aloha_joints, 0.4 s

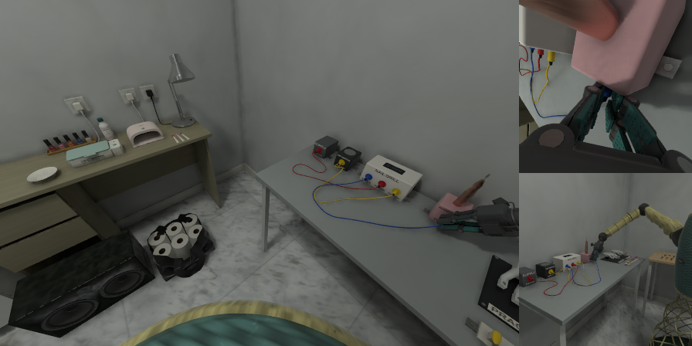R joints 149 59 0 104 -19 -33 11, 705 -480 48, 34 51 -79, -43 -66 -62, 12. Torso joints 547. Base. Camera 131 25 604, 72 25 -65, 32 -95 0
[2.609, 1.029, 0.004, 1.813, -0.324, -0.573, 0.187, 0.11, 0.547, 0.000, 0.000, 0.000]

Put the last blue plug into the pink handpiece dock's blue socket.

[2.608, 1.029, 0.005, 1.812, -0.322, -0.576, 0.189, 0.25, 0.547, 0.000, 0.000, 0.000]
